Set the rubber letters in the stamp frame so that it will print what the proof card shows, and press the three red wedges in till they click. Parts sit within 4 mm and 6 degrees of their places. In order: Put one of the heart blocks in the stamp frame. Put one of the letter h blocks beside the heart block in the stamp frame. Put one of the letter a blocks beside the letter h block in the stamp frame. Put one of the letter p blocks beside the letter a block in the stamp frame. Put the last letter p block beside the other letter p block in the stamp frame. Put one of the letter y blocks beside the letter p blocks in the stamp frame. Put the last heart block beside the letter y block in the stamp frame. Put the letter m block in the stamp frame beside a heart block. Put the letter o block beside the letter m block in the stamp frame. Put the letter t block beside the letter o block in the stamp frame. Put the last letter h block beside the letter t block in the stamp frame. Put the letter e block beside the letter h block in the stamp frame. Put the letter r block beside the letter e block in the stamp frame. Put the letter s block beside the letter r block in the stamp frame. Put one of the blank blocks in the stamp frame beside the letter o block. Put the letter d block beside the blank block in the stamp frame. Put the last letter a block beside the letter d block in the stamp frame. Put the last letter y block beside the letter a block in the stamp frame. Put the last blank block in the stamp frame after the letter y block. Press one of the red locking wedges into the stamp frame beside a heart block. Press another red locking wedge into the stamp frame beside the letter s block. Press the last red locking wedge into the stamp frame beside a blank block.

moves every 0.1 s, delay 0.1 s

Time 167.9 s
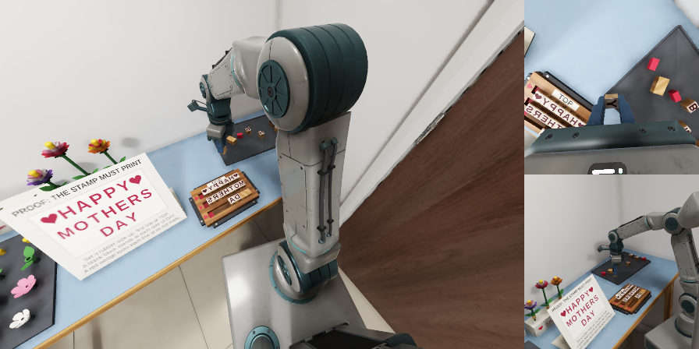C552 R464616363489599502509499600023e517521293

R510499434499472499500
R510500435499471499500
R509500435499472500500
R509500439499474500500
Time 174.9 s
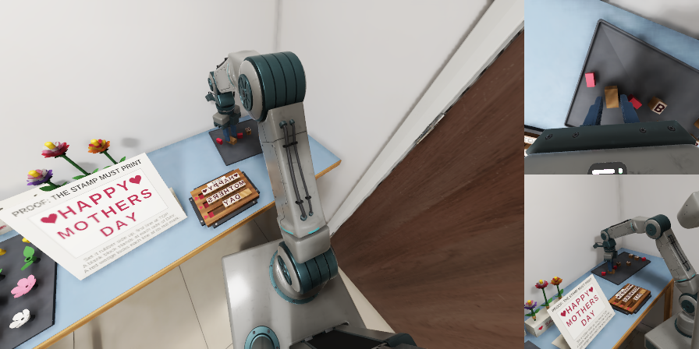C552 R467627398500600500554500584032e504537324

R500506500
R500503500
hold
hold
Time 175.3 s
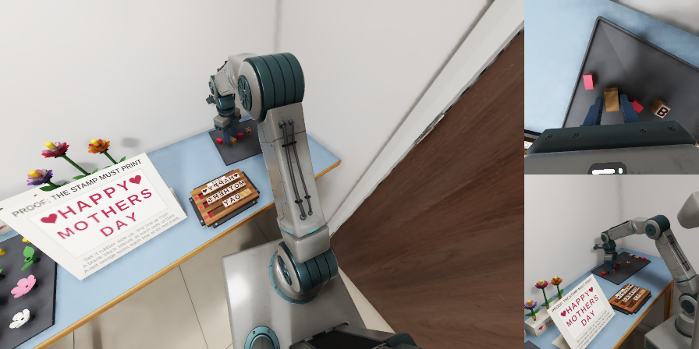C552 R467629398500600500554500584032e504537325

R500499500500500500468
hold
hold
hold
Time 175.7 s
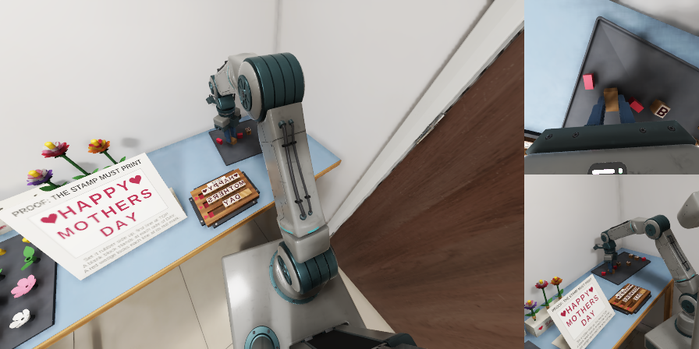C552 R467629398500600500554500584023e504537325

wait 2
R500494500
R500487500
R500479499
R500475498
R500474492500497500500
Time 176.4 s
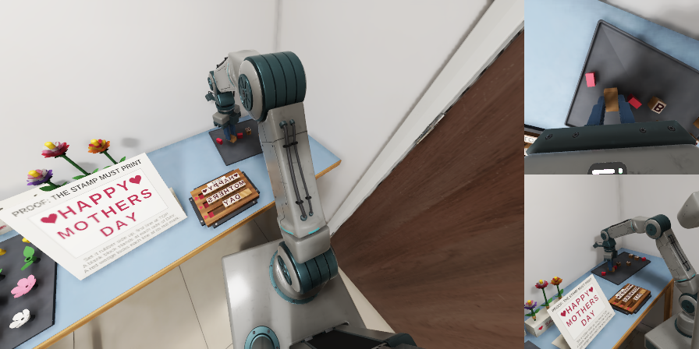C552 R467623398500600500554500584023e505536323

R500477483500493500500
R500485469500487500500
R500494457500483500500
R500499446499479500500
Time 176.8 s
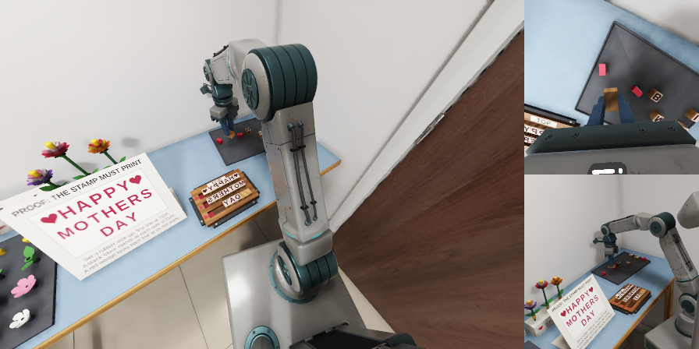C552 R467615389500600500543500590023e509530313

R500500439499476500500
R500500436500474500500
R500500436500474500500
R499499436499475500500
